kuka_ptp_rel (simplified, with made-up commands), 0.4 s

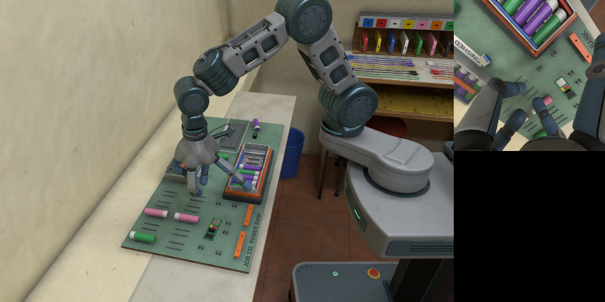R joints 42 -59 26 101 0 53 -60, 561 2 77, -1 0 -100, 23 97 0, 21, tips 0 -20 158, 126 0 136, 0 20 157, -20 0 125. Torso joints 563. Base. Camera 458 687 686, 4 -81 -59, -100 -2 -3

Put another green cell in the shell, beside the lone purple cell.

PTP_REL {A1 -14.25, A2 11.89, A3 14.96, A4 -21.85, A5 0.03, A6 6.89, A7 2.33}
GRIP(20.6)
